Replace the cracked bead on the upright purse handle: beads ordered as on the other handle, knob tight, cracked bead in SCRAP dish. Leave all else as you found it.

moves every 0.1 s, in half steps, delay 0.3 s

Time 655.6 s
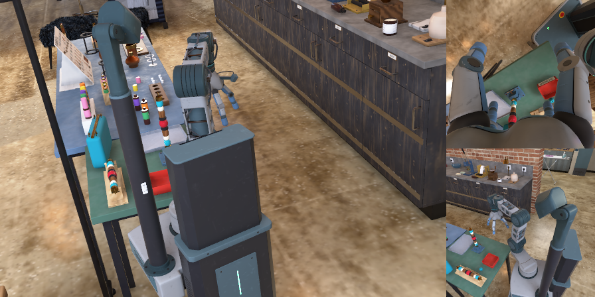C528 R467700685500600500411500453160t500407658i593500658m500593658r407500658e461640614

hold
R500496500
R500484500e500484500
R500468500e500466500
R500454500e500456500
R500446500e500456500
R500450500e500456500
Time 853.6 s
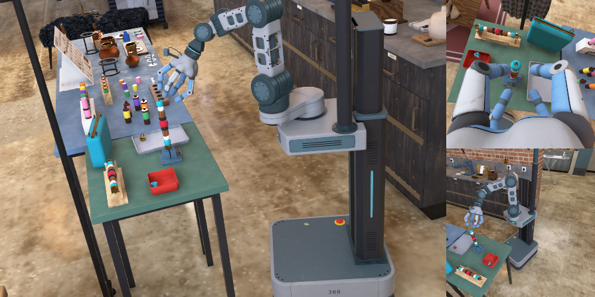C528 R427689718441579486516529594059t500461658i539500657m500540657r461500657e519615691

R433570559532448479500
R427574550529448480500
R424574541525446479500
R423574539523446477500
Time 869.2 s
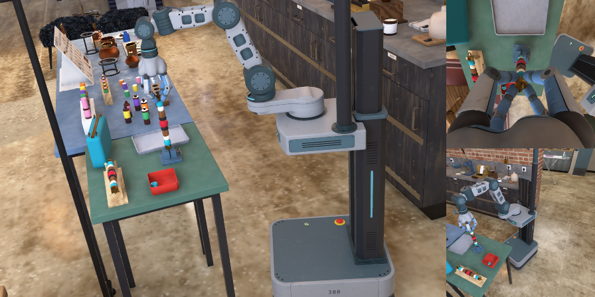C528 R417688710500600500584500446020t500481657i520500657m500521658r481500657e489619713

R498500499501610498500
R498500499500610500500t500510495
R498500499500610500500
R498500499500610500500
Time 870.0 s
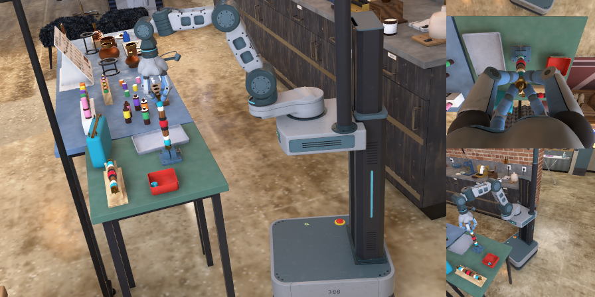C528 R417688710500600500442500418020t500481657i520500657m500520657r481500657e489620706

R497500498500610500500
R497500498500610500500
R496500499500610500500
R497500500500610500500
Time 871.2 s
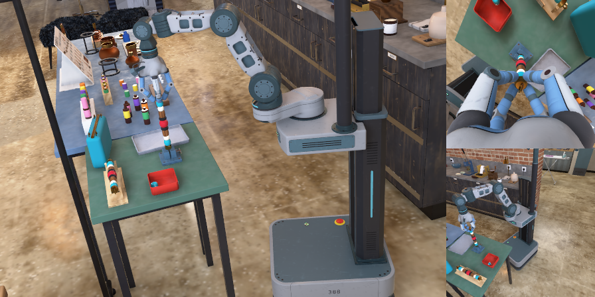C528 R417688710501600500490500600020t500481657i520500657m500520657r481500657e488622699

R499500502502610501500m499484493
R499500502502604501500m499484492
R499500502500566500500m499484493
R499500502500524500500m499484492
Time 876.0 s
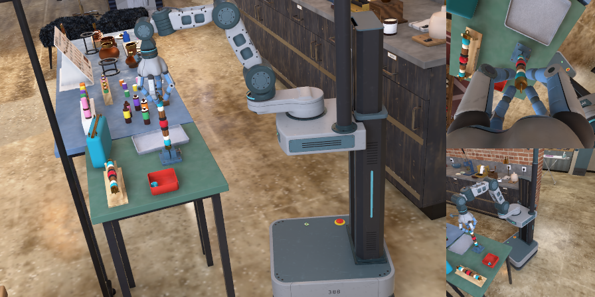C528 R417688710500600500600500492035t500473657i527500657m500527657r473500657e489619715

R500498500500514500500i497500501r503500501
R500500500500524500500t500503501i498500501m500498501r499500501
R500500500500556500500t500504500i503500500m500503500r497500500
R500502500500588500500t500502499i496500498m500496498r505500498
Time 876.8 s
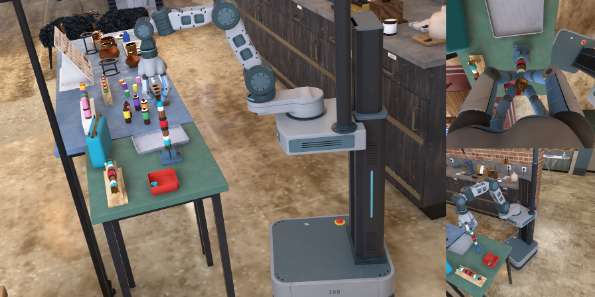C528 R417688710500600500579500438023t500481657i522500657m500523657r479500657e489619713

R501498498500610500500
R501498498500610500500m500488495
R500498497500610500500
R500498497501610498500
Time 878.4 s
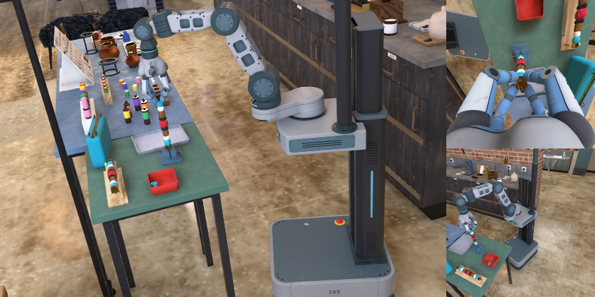C528 R417689710500600500428500569020t500481656i520500656m500520657r481500657e489621701

R497500500502610501500i487498494r514498493e498508486
R497500500502610501500i487498494r514498493
R497500500500610500500i487498494r514498493
R497500500500610500500i487498494r514498493
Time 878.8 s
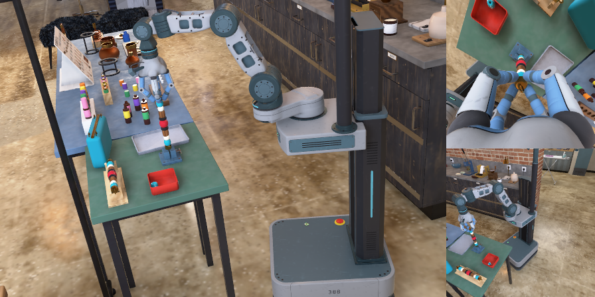C528 R417689710501600500501500600020t500481656i520500656m500520656r481500657e488622699

R499500502502610501500i487497494r514497493
R499500502502602501500i487497494r514497493
R499500502499566502500i487497494r514497493
Ri487497494r514497493
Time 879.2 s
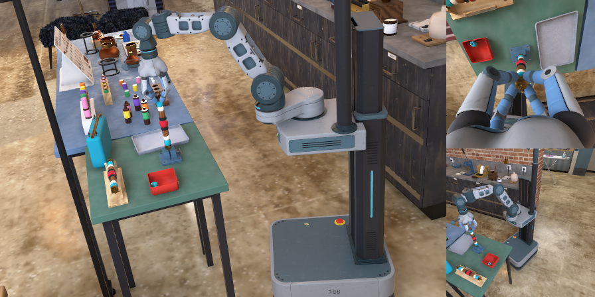C528 R417689710501600500573499569020t500481656i520500656m500521656r481500657e488623697

R499498502500504500500i487497494r514497493
Ri487497494r514497493
Ri487497494r514497493
Ri487497494r514497493
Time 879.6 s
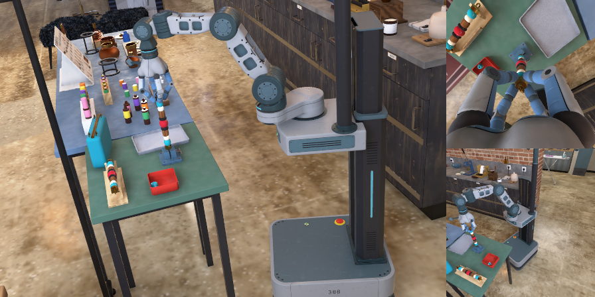C528 R417689710500600500594500535020t500481656i520500657m500521656r481500657e488624697

R499500502500496500500t500503499i493498497m500494497r507499497
R499500502500488500500t500501500i499500500m500501500r499500500
R499500502500476500500t500498500i502500500m500502500r498500500
R499500502500462500500t500496500i504500500m500504500r496500500
R500500500500442500500t500496500i504500500
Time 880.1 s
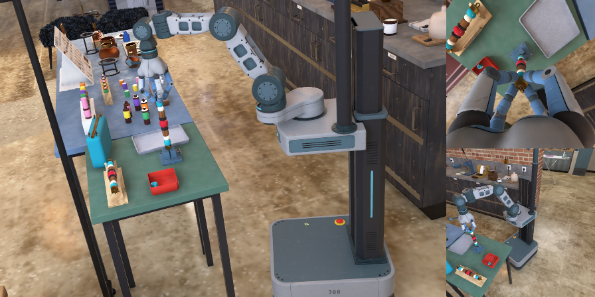C528 R417689710500600500593500536020t500481656i520500657m500521657r481500657e488624697

R500500500500416500500t500497500i503500500
R502500501500398500500t500498500r498500500
R500500500500392500500t500498500i501500500r498500500
R500500500500390500500i501500500m500501500r498500500
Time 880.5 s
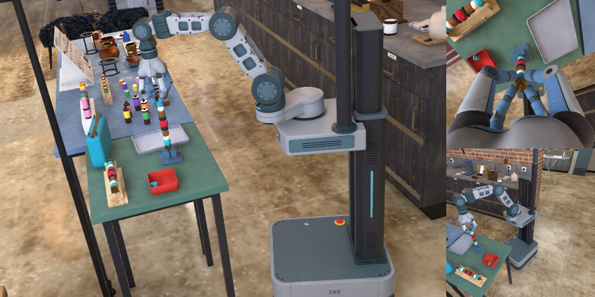C528 R417689710500600500580500560028t500478657i523500657m500524657r477500657e488624697

R500500500500390500500t500498501i502500501m500501501r498500501e502496504
R500498500500392500500
R501500498498392499500t500498501m500501501
R500500500498392499500t500499500i501500500r499500500
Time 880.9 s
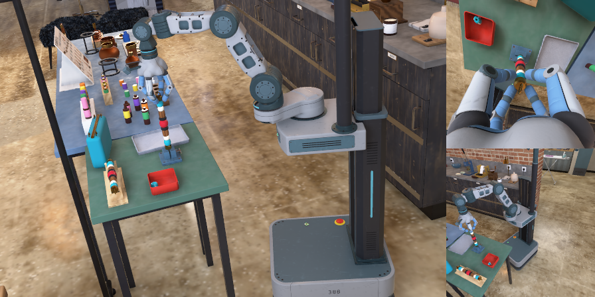C528 R417689710500600501515499599031t500475657i525500657m500525657r475500657e488622699

R500500503500392500500
R500500500500392500500
R500500500500392500500
R500500500500390500500e501498506
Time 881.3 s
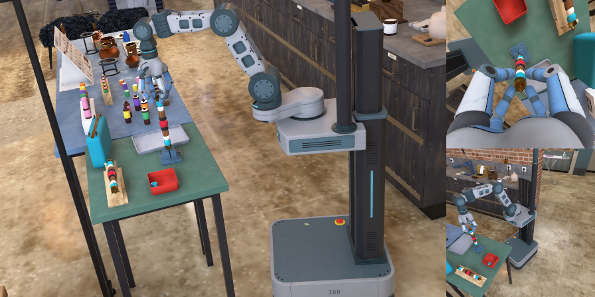C528 R417689710500600500440500580034t500473658i527500658m500527658r474500658e488621700

R500498500500390500500
R501498498500392500500
R500500503500392500500
R500502503500392500500
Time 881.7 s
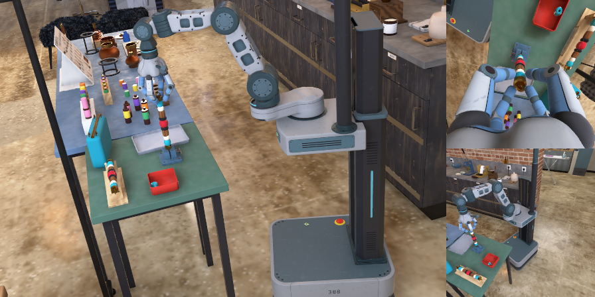C528 R417689710500600500401500512034t500473657i527500657m500527658r473500658e489621702

R500500500500392500500
R500498500500392500500
R500500500500392500500
R500500500500392500500
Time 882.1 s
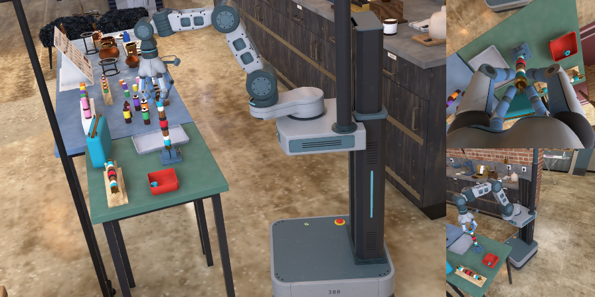C528 R417689710500600500422500437034t500473657i527500657m500527658r473500658e489620705

R500500500500392500500
R500500500500392500500
R500500500500392500500e499500507
R500500500500392500500
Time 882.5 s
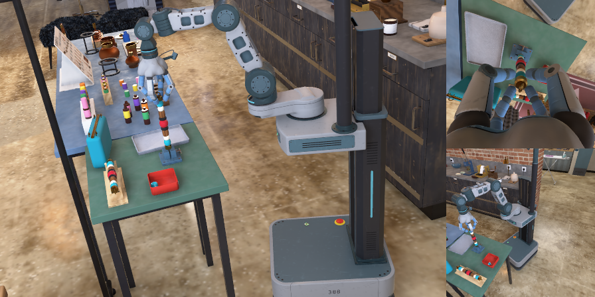C528 R417689710500600500491500400034t500473657i527500657m500527658r473500658e489620709

R501500498500390500500
R500500500500390500500
R499500502500392500500
R500500500499416502500
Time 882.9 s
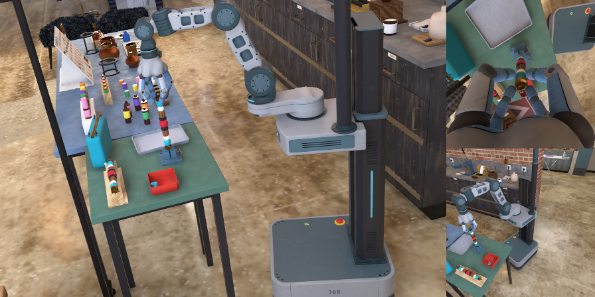C528 R417689710500600500565500424034t500473657i527500657m500527658r473500658e489620711

R502500501499458502500
hold
hold
hold
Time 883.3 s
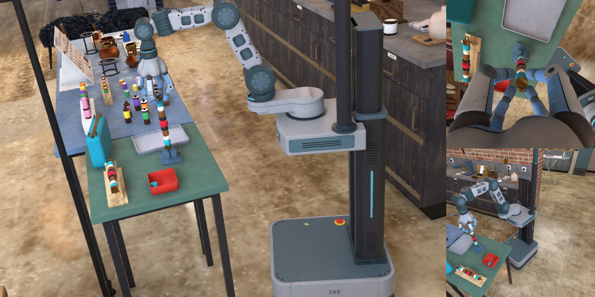C528 R417689710500600500599500488034t500473657i527500657m500527658r473500658e489620714

R500500500500508500500t500506500i494500500m500494500r506500500
R500500500500516500500t500510500i490500500r510500500
R500500500500516500500t500507500i493500500m500494500r505500500
R500500500500512500500t500505500i495500500m500494500r506500500
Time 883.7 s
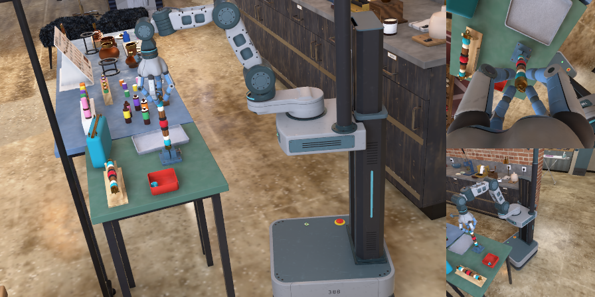C528 R417689710500600500600500493034t500473657i527500657m500527658r473500658e489619715

R500500500500512500500t500502499i496500498m500495498r504500498
R500500500500522500500t500506497i491500495m500490495r510500495
R500500500500556500500t500509495i485500492m500485492r515500492
R500500500500590500500t500510495i484500492m500484492r516500492
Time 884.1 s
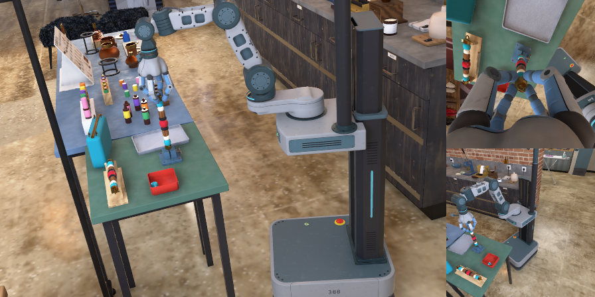C528 R417689710500600500598500482022t500480658i521500658m500522659r479500658e489619714

R500498500500608500500
R500498500500610500500i485500493r515500493
R498498499500610500500
R498498499500610500500e499502476
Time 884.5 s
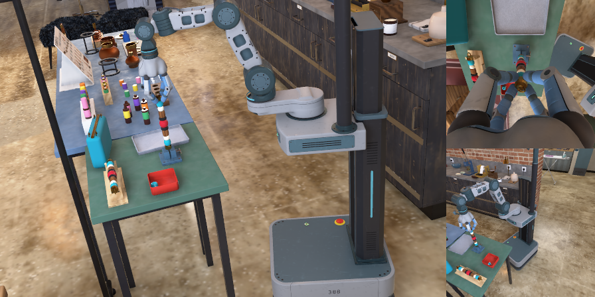C528 R417689710500600500585500447020t500481657i520500657m500521658r481500657e489619713

R498498499501610498500
R498498499501610498500
R498498499500610500500
R498498499502610501500
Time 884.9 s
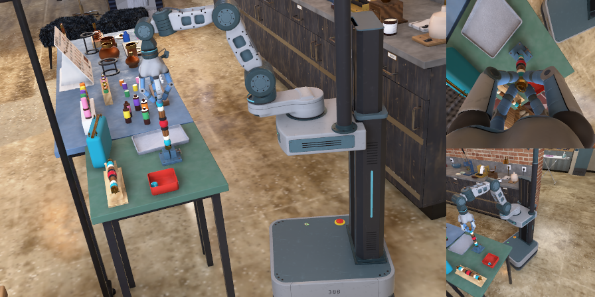C528 R417689710500600500509500400020t500481657i520500657m500520658r481500657e489620708

R498498499500610500500
R498498499500610500500
R498498499500610500500
R497498498502610501500
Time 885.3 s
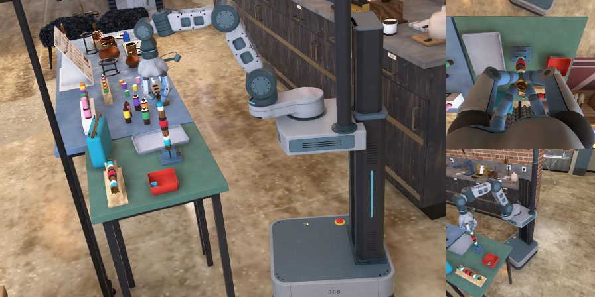C528 R417689710500600500434500425020t500481657i520500657m500520657r481500657e489620705

R497500498502610501500
R497500500499610502500
R497498500499610502500
R497498500500610500500
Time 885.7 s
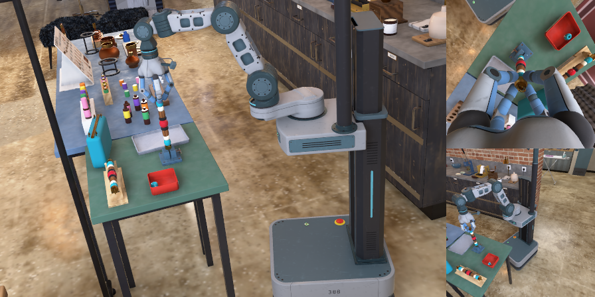C528 R417689710500600500401500486020t500481657i520500657m500520657r481500657e489620703

R497500500500610500500
R497500500500610500500
R497498500502610501500
R497500500502610501500
